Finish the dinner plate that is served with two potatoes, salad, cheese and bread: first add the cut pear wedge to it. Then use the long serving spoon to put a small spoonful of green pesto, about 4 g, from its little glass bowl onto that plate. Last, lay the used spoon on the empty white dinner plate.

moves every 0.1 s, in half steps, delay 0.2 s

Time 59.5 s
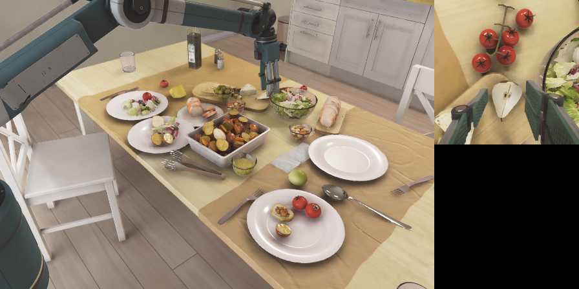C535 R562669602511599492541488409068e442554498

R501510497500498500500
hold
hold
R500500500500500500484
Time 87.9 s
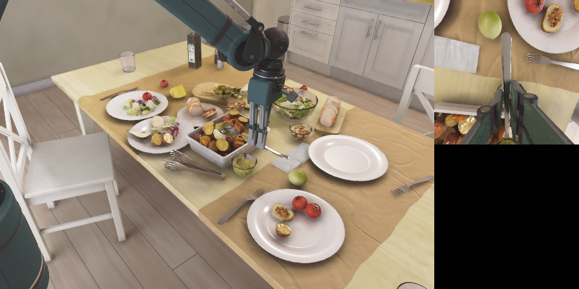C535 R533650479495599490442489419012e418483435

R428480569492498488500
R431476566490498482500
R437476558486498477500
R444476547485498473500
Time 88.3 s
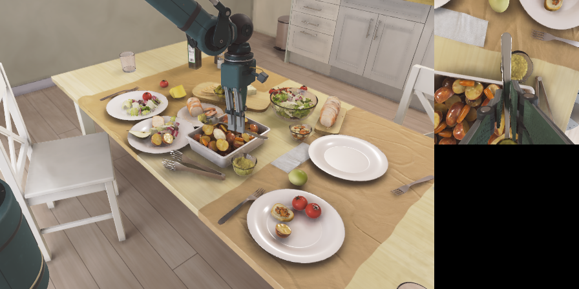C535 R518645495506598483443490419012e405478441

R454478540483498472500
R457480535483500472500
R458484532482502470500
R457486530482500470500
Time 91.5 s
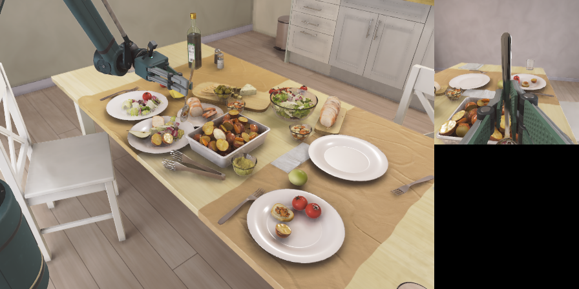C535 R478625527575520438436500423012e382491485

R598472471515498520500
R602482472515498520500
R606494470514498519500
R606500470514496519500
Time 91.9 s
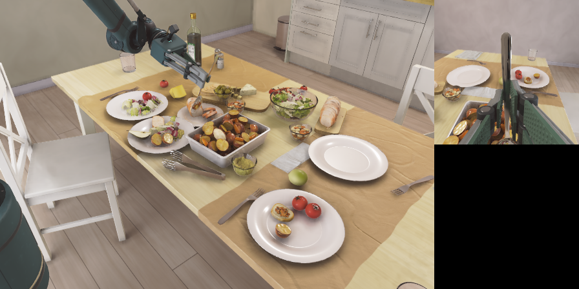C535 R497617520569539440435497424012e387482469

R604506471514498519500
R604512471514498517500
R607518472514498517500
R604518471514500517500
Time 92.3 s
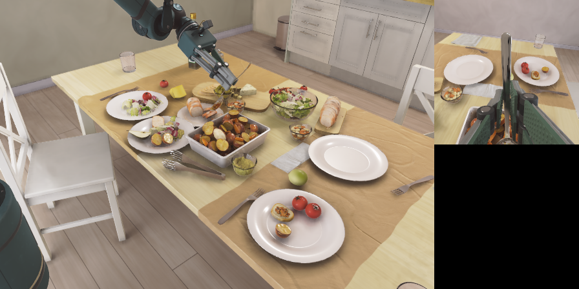C535 R520618513561556444435496424012e396481460

R605518473516500516500
R605520473516500516500
R605522473516500516500
R605524473516500516500
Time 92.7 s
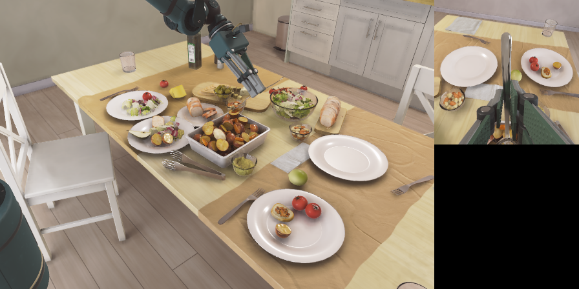C535 R543622506551569449434494425012e407484456

R603524473514500517500
R603526473514500519500
R605528475516500518500
R605530475516500516500
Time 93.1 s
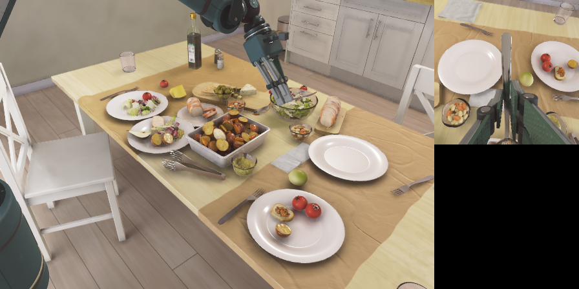C535 R565627499539581457433493426012e422492453

R603530475516500516500
R603532475516500516500
R603534475516502518500
R602536476516502518500
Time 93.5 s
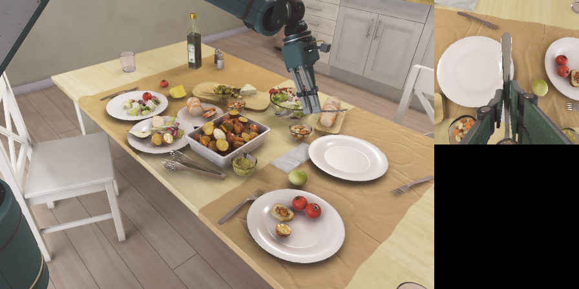C535 R588633493525591466433491426012e440505450

R596538478516502516500
R588540480514500512500
R581546483512500511500
R571552486511502509500
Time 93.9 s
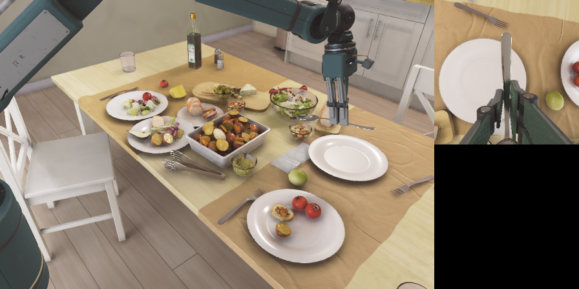C535 R609640487510597476433489427012e460527447

R561560489509500508500
R549566491508500506500
R542570493505500503500
R534566495504500501500
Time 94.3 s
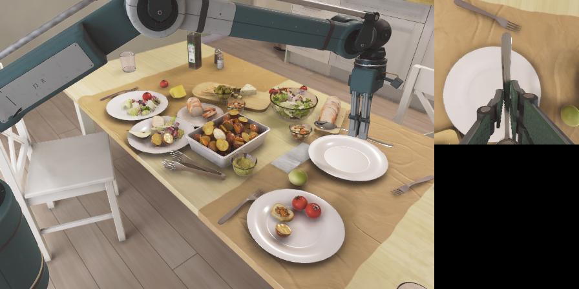C535 R623652484501599483433489426012e473550445

R527552498503500501500
R516534497
R508518499
R502506499
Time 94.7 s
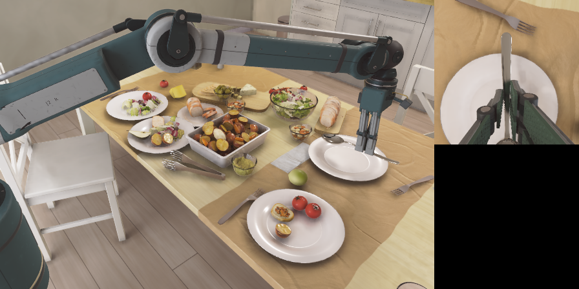C535 R630665482499599486433489427012e479565444

hold
hold
hold
R500506500
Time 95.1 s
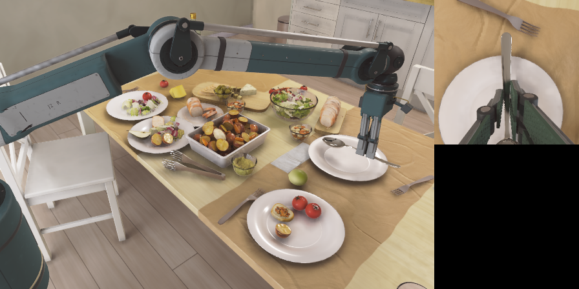C535 R631666482500599486433489426012e479565444

R500512500
R500520500
R500524500503500501500
R501522502
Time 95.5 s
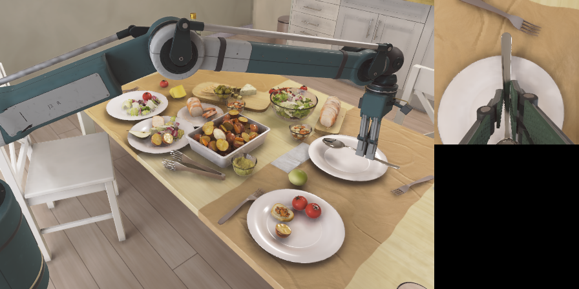C535 R631668482500599486433489426012e479566444

R500514500
R500512500
R500510500
hold
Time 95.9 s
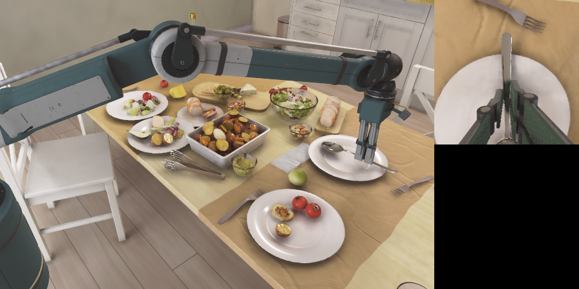C535 R631673482500599487433490426012e480568444

hold
R500500500
hold
R500500500500500500528
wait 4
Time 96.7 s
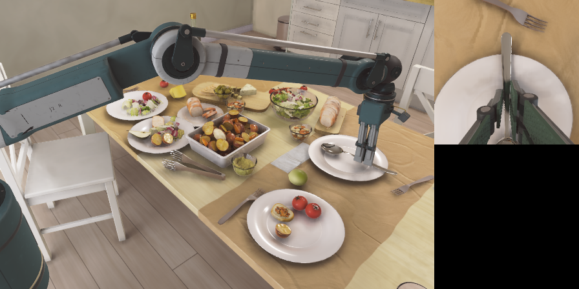C535 R631674482500599487433490426012e480569444

hold
hold
hold
R500498500
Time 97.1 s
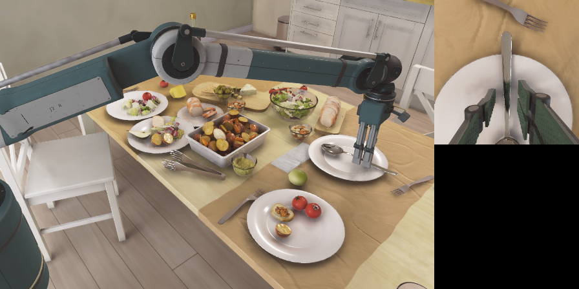C535 R631674482499599487433490426040e480569444

R500492500
R500484500
R500468500
R500454500500500500540
R500442500500500500540
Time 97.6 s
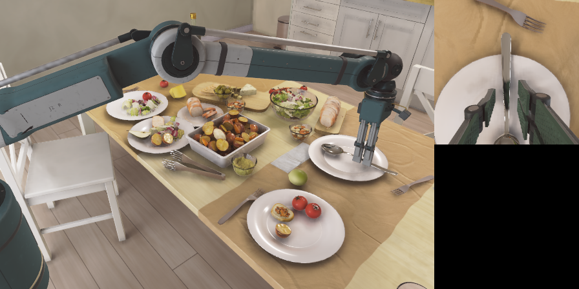C535 R631670482499599487433490426040e480567444

R500438500500500500540
R500426500500500500540
R500422500499500498540
R500430500499500498540
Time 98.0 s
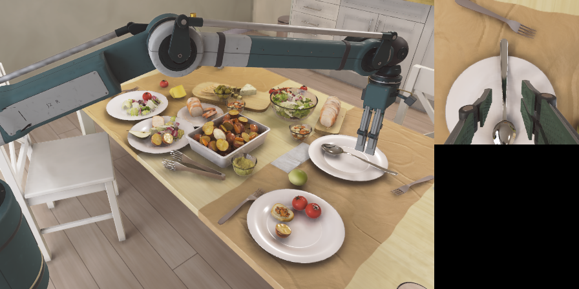C535 R631655482499599487433490426073e478563444

R500444500500500500540
R500462500500500500540
R500478500500500500540
R500492500500500500540
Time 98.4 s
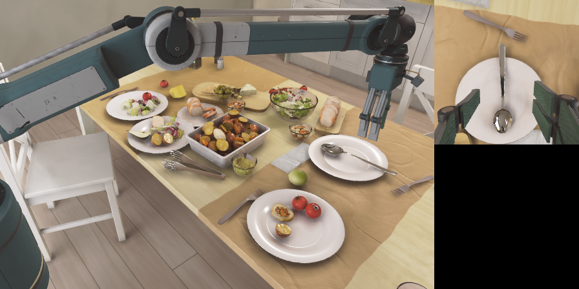C535 R631642482499599487433490426115e477559443

R500498500500500500529
hold
hold
hold
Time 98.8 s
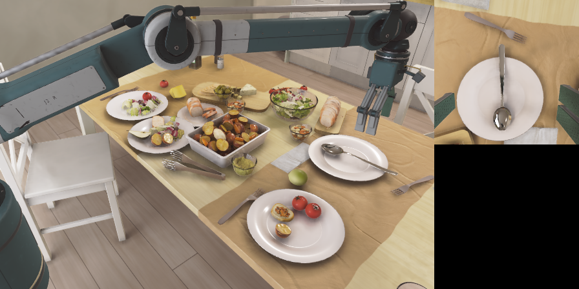C535 R631641482499599487433490426164e477559443

hold
hold
hold
hold
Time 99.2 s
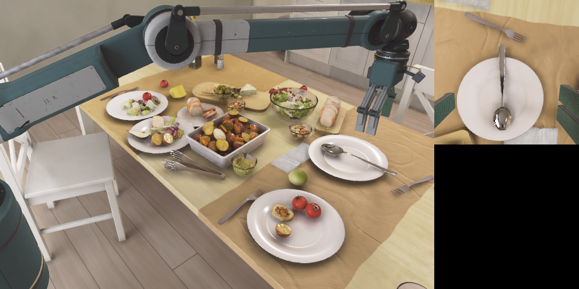C535 R631641482499599487433490426164e477559443

hold
hold
hold
hold
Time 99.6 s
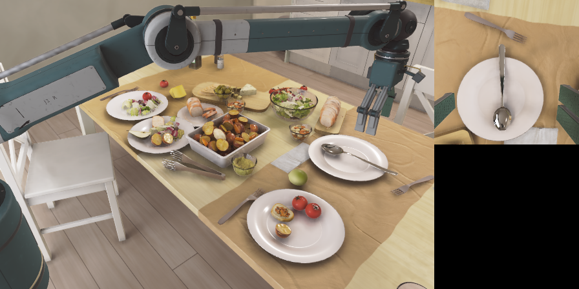C535 R631641482499599487433490426164e477559443

done
